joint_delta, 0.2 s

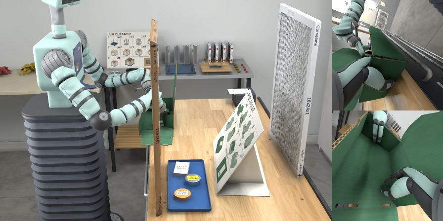R joints 35 28 -37 90 73 -74 6, 480 -76 964, 1 1 -100, 55 83 1, 0, tips 15 35 103, 19 46 105, 3 45 102. L joints 15 24 -20 106 72 -81 -41, 440 123 969, 43 1 -90, -7 100 -3, 5, tips 11 -30 104, 18 -46 104, 3 -48 105. Torso joints 402. Base. Camera 481 -1935 1821, 1 92 -39, 100 -1 -2

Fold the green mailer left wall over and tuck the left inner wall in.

R496496498485495512484501t500499500i500501500m500501500 L502504500510502496508501t500501500i500499500m500499500 B500500500
